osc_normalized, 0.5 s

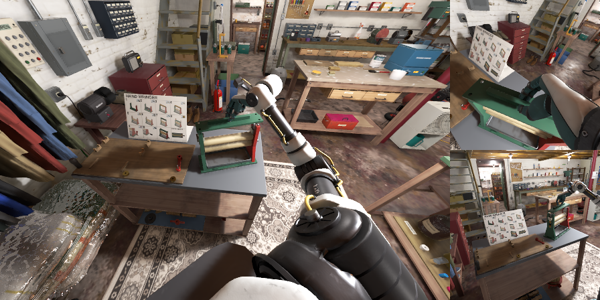R 539 -406 296, 16 40 -90, 94 -34 2, 9, tips 15 34 125, 23 58 125, 6 58 125, -10 43 56, -22 42 51. Base. Head -35 43. Camera 79 -54 674, 57 -41 -71, -57 -82 2

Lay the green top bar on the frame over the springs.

[-0.001, -0.004, -0.118, 0.000, 0.000, 0.000, 1.00, 0.001, 0.031, -0.013, -0.005, -0.017, -0.004, 0.002, -0.015, -0.007, 0.000, 0.000, 0.000, 0.000, 0.000, 0.000, 0.000, 0.000, 0.000, 0.000, 0.000]
